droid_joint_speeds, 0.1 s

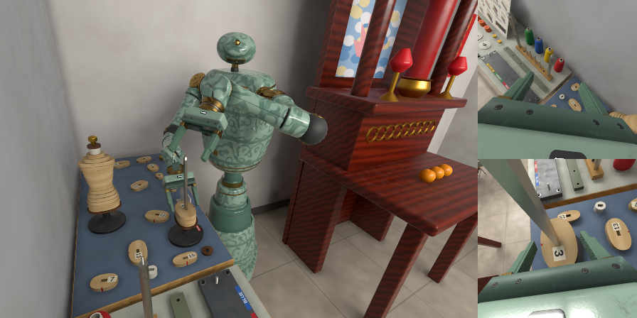R joints 45 -5 -61 75 62 -65 1, 450 199 936, 19 68 -70, 97 -26 0, 85. L joints 88 64 -66 117 84 -108 101, 543 360 1235, 72 25 -65, 33 -94 0, 88. Torso joints 406. Base. Camera 870 835 1485, -67 -61 -42, -70 71 8

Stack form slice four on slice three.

[0.14, 0.50, 0.07, 0.81, 0.61, -0.69, 0.25, 0.22, -0.02, 0.01, 0.01, -0.02, -0.02, 0.04, -0.03, 0.20, 0.000, 0.000, 0.000, 0.00]
